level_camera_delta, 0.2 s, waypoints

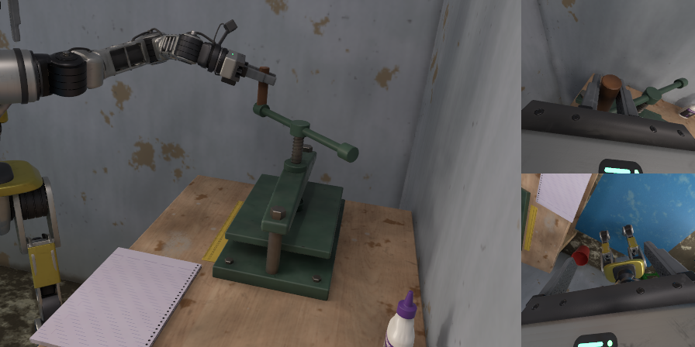R -468 143 831, 0 100 0, -85 0 -52, 110. L 44 256 1174, 96 27 1, 1 0 -100, 25. Camera 624, 3 40 92, 100 -8 0

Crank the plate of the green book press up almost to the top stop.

R499500500500500500500 L456499458500508500489
